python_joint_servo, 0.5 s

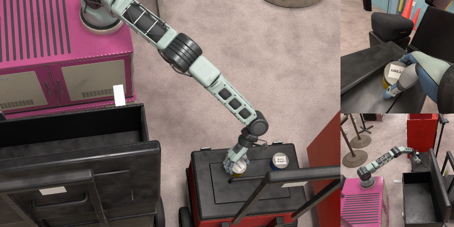R joints 57 77 20 54 108 -67 -21, 719 -799 498, 13 -40 -91, -95 -31 0, 70, tips 13 -6 104, 18 75 105, 3 77 105, -10 77 102, -23 78 91. Camera 234 -1351 2420, 12 40 -91, 98 -18 5
arm.servo_j([1.001, 1.344, 0.342, 0.939, 1.877, -1.171, -0.372])
arm.gripper.move(0.070)
arm.move_thumb(0.013, -0.006, 0.104)
arm.move_index(0.018, 0.075, 0.105)
arm.move_middle(0.003, 0.077, 0.105)
arm.move_ring(-0.010, 0.077, 0.102)
arm.move_little(-0.023, 0.078, 0.091)

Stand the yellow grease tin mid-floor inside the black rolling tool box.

arm.servo_j([1.000, 1.345, 0.342, 0.938, 1.877, -1.171, -0.371])
arm.gripper.move(0.049)
arm.move_thumb(0.014, 0.018, 0.107)
arm.move_index(0.018, 0.065, 0.105)
arm.move_middle(0.003, 0.072, 0.105)
arm.move_ring(-0.010, 0.070, 0.102)
arm.move_little(-0.023, 0.073, 0.092)
